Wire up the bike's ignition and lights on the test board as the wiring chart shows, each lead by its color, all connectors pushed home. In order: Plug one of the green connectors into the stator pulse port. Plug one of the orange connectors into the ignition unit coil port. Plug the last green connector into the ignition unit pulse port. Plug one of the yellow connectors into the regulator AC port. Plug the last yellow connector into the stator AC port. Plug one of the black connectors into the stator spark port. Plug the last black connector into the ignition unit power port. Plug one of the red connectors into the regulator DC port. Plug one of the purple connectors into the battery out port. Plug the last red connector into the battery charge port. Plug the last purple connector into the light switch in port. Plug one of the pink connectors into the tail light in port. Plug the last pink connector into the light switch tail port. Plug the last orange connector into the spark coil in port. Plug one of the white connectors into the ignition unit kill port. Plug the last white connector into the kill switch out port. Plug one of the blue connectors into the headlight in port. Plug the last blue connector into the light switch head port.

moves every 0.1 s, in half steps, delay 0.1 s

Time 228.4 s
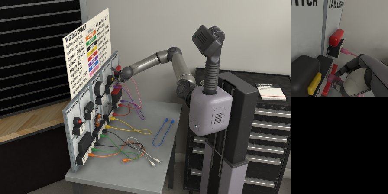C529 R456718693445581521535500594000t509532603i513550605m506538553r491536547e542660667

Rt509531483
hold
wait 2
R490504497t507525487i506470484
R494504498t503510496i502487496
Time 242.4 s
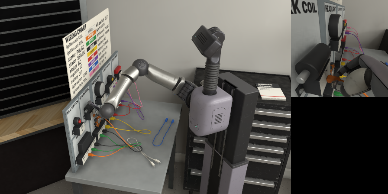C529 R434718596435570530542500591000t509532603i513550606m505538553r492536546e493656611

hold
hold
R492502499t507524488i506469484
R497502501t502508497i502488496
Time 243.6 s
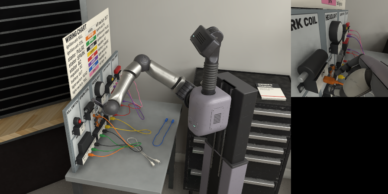C529 R438711591432569523531500595015t511521604i513560605m505537555r492534551e497649612

R526474414500418506500m500500505r500500503
R522492411500412506500i500499500m500499503r500500502
R526512412499410508500t501500500i500499500m500500503
R531528416499410508500
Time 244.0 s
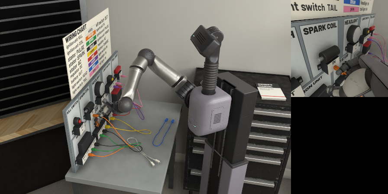C529 R442707577426567491488500599017t512519605i513560605m505537560r492534555e502643615

R540548422498412508500
R547566427495414509500
R552584435493418508500e479542533
R559598441493420508500
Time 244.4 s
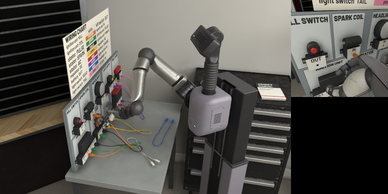C529 R448714563436563457444499583016t512519604i513560605m505537562r492534555e503643620

R565608449491424508500
R572616458490428505500
R579618471491430503500
R585616483493430502500
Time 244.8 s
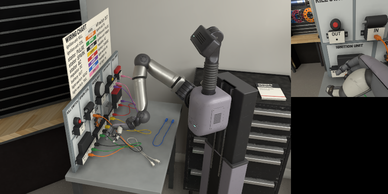C529 R458731555457558431415499553017t512519604i513560605m505537562r492534555e498653623

R591610498496430501500
R595602512498428499500
R600588528503426499500
R603574546508426501500
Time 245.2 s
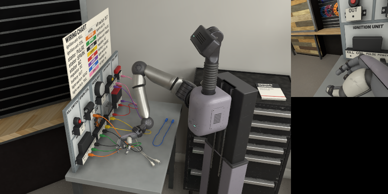C529 R473748554486556419401500517017t512519604i513560605m505537562r492534555e494666628

R606560563513426500500
R604548574516430501500
R598540574518432504500
R590536567518438504500
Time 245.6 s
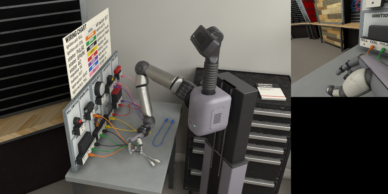C529 R490757563517561423403499477017t512519604i513560605m505537562r492534555e498670639

R575538549515448505500
R559540532511460504500
R540538513508474502500
R525532500
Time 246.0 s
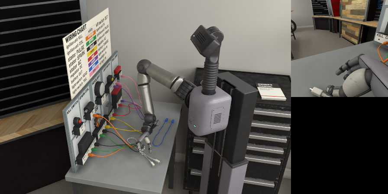C529 R503764571536567435413500452017t512519604i513560605m505537562r492534555e500669642

R514522494
hold
hold
R501500498
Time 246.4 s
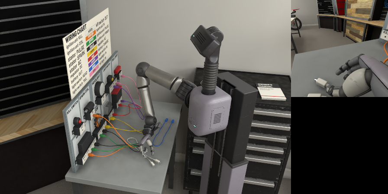C529 R505767571538568437415500448017t512519604i513560605m505537562r492534555e499672641

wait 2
R506496489
R512494481
R519494466
R524498459500498500500
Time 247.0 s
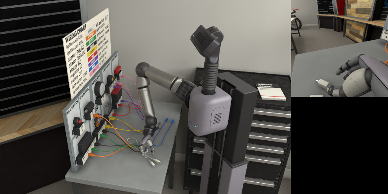C529 R506767570538568437414500448017t512519604i513560605m505537562r492534555e498673641

R520514464
R514530475
R509538486
R504536493
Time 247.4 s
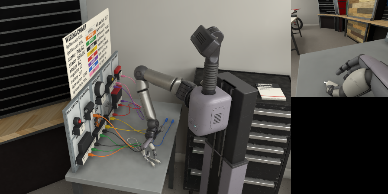C529 R509769565539568438415500447017t512519604i513560605m505537562r492534555e496676638

R503528497
R501520498
hold
hold
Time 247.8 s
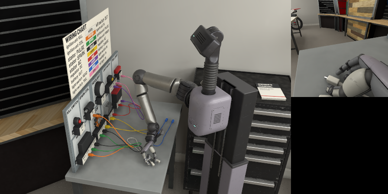C529 R509774564538568438415500447016t513519604i513560605m505537562r492534555e494682636

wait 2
Rt500505500i500495500
R503500499
hold
Rt499504500i500495500
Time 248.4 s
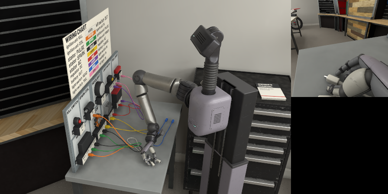C529 R509774564539568438415500447012t513523604i513557605m505537562r492534555e494682636

R501500498t499504500i500495500
Ri500495500
Rt500504500i500495500
Rt500504500i500495500
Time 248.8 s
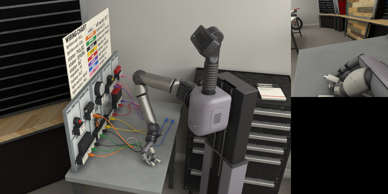C529 R509774564538568438415500447005t512527604i513552605m505537562r492534555e494682636

Rt501504499i501496499
Rt501511496i502489495m500500498r500500498
Rt502518493i503482492m500500497
Rt502519492i503482492r500500497
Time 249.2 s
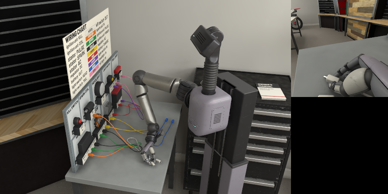C529 R509774564538568438415500447002t513528604i513549605m505537561r492534554e494682636

Rt502519492i503482492m500500497
Rr500500498
Rt502518493m500500497r500500498
Rr500500498
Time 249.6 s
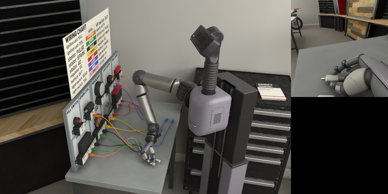C529 R509774564538568438415500447000t511531603i523547605m505537558r492534552e494682636

Ri493486494m500500497r500500498
hold
Ri493485493m500500498r500500498
Rt504517493i497481491m500500498r500501498
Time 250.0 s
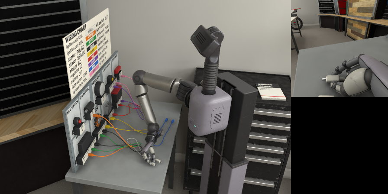C529 R509774564538568438415500447000t510531603i518549606m505537555r492534550e494682636

hold
hold
Rm500501499r500501499
hold
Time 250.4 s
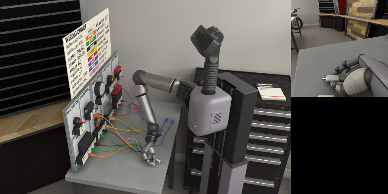C529 R509774564538568438415500447000t511531603i519549606m505537553r492535548e494682636

hold
hold
hold
hold
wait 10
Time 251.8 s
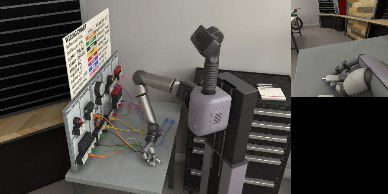C529 R509774564538568438415500447000t510531603i520549606m505538553r492536548e494682636

hold
hold
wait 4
R501480498
R497458497500502500500
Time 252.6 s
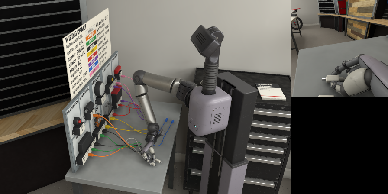C529 R509774564538568438415500447000t510531603i520549606m505538553r492536548e494682636

R485440489497516497500
R470436482494534494500
R446452472489554490500
R423472465485568487500
